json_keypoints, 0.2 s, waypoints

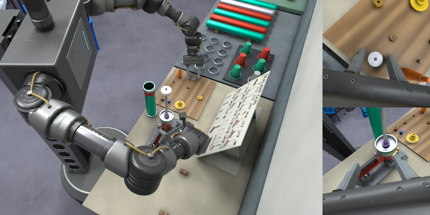R 465 -121 155, -46 65 -60, 82 57 0, 76. L 590 292 24, 5 -57 -82, -100 -8 0, 48. Base. Camera 472 -694 1109, -4 58 -82, 100 4 -2
{"right": {"points": [520.0, -199.8, 227.2, 425.9, -148.6, 154.9, 504.6, -93.9, 154.8]}, "left": {"points": [584.8, 361.4, 121.8, 556.1, 289.7, 23.8, 624.4, 295.3, 23.6]}, "base": [0.0, 0.0, 0.000]}

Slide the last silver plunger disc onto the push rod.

{"right": {"points": [519.9, -199.9, 227.2, 425.8, -148.7, 155.0, 504.5, -93.9, 154.8]}, "left": {"points": [584.5, 361.4, 121.8, 566.3, 290.5, 23.7, 613.9, 294.5, 23.7]}}
